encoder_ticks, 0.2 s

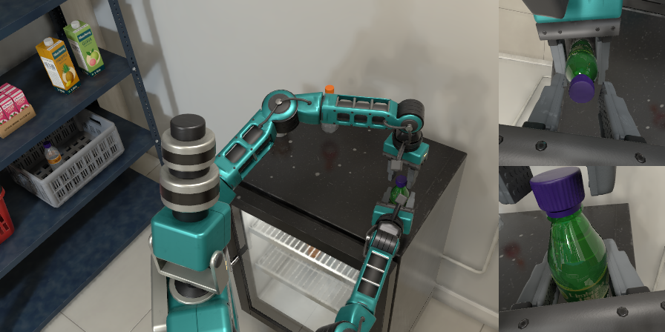R joints 62 -22 -70 39 -120 10 -11, 574 314 94, 50 83 -22, 86 -52 0, 50. L joints -65 143 63 64 -68 89 -113, 564 299 184, 0 0 -100, -70 71 0, 40. Torso joints 205. Camera 159 -593 1230, 2 70 -71, 98 -14 -11
2750,1803,1253,2495,688,2165,1925,50,1306,3678,2766,2776,1280,3058,764,40,205

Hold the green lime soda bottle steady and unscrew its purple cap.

2749,1804,1254,2497,685,2166,1927,44,1303,3676,2763,2781,1279,3051,765,40,205
